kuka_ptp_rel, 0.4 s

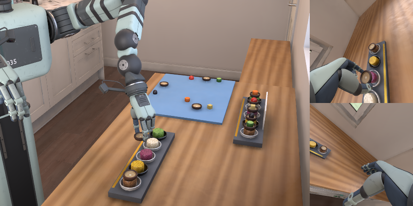R joints 151 43 51 109 64 -9 -27, 511 -236 285, 0 0 -100, 100 0 0, 81, tips 13 -10 103, 18 89 104, 3 90 105, -11 90 102. L joints 116 26 53 99 39 10 -37, 569 96 92, -1 -1 -100, -94 33 1, 21, tips 12 -16 104, 12 -62 105, 5 -37 58, -8 -34 52. Torso joints 754. Base. Camera 1221 -558 639, -61 66 -43, 74 67 0

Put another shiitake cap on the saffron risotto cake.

R: PTP_REL {A1 0.06, A2 0.01, A3 0.03, A4 0.05, A5 0.05, A6 -0.02, A7 0.04}
L: PTP_REL {A1 -5.13, A2 -10.88, A3 1.63, A4 -14.34, A5 0.49, A6 -3.32, A7 1.26}
L: GRIP(6.2)
